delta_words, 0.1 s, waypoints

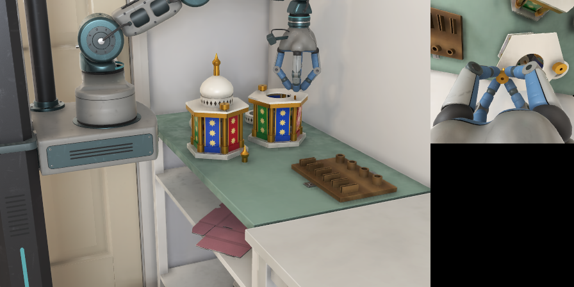R 223 365 1559, 0 100 0, 18 0 98, 20, tips 0 -20 156, 20 0 156, 0 19 157, -19 0 157. Base. Camera 1304, 0 33 95, 100 1 0

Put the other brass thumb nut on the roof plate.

R left 1 down 3 away 1 cw 1 close 14t500512494i478500487m500479488r520500489 B500500500
